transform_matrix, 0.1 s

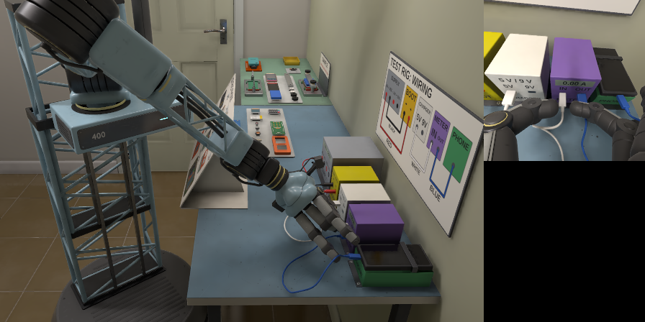R 670 332 72, 51 62 -60, 79 -61 4, 15, tips 0 -21 158, 30 118 162, 0 18 160, -30 118 162. Base. Camera 1170 -339 683, -70 53 -49, 60 80 1
matrix: 0.341 0.790 0.510 0.670 0.491 -0.612 0.620 0.332 0.802 0.039 -0.596 0.072; gripper: 0.015; thumb: 0.000 -0.021 0.158; index: 0.030 0.118 0.162; middle: 0.000 0.018 0.160; ring: -0.030 0.118 0.162
base: 0.000 0.000 0.000

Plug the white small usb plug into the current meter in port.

matrix: 0.375 0.786 0.491 0.665 0.556 -0.615 0.559 0.321 0.742 0.063 -0.668 0.093; gripper: 0.016; thumb: 0.000 -0.020 0.158; index: 0.030 0.124 0.157; middle: 0.000 0.018 0.161; ring: -0.030 0.129 0.152
